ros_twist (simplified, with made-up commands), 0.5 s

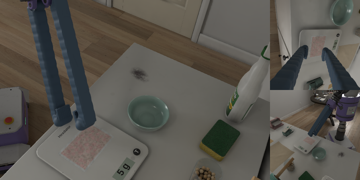R 522 -610 80, 9 -58 -81, 61 -61 51, 52. Camera 513 -1015 617, 24 63 -74, 96 -26 9

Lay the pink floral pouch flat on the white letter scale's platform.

twist: {linear: {x: -0.037, y: 0.037, z: 0.152}, angular: {x: 0.01, y: 0.00, z: 0.01}}
gripper: {position: 0.070}
